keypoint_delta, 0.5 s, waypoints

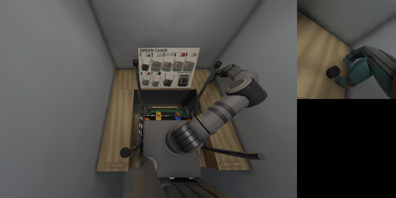R 520 632 528, 0 100 -1, 33 1 94, 43, tips 13 12 104, 20 67 105, 5 67 105. Base. Head 0 62. Camera 835, 0 88 47, 100 0 0

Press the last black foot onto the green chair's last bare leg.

R499518503498500496501500504t500500500
